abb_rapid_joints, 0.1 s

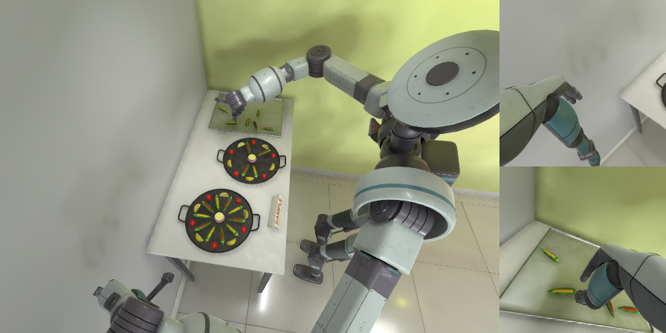R joints 98 43 -100 91 54 -99 141, 765 -336 938, 12 0 -99, 3 -100 1, 11, tips 21 36 153, 23 80 155, 9 55 93. L joints 35 65 11 95 65 -84 0, 638 659 1151, 0 0 -100, -100 0 0, 119, tips 21 13 152, 30 -130 154, 6 -130 154. Torso joints 523. Base. Camera 333 611 1925, 19 -54 -82, -93 -37 3
T_ROB_R: MoveAbsJ [98.3,43.4,-99.6,90.6,54.3,-99.3,140.8], vmax, fine, tool0;
T_ROB_R: g_MoveTo 11.2;
T_ROB_R: Set_thumb [21.2,35.8,153.5];
T_ROB_R: Set_index [23.3,80.2,154.8];
T_ROB_R: Set_middle [8.6,54.5,92.7];
T_ROB_L: MoveAbsJ [35.3,64.9,11.0,95.3,65.2,-83.9,0.1], vmax, fine, tool0;
T_ROB_L: g_MoveTo 119.0;
T_ROB_L: Set_thumb [21.4,13.5,151.9];
T_ROB_L: Set_index [29.9,-129.6,153.6];
T_ROB_L: Set_middle [5.8,-130.1,154.5];
Set_torso [522.9];
Set_base [0.0,0.0,0.0];

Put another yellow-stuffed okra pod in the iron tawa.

T_ROB_R: MoveAbsJ [97.9,38.9,-98.4,77.4,56.4,-99.5,140.4], vmax, fine, tool0;
T_ROB_R: g_MoveTo 11.0;
T_ROB_R: Set_thumb [21.0,35.9,153.5];
T_ROB_R: Set_index [22.9,79.4,154.8];
T_ROB_R: Set_middle [8.6,54.1,92.1];
T_ROB_L: MoveAbsJ [35.2,64.8,11.0,95.2,65.2,-83.9,0.0], vmax, fine, tool0;
Set_base [0.0,-0.2,0.0];
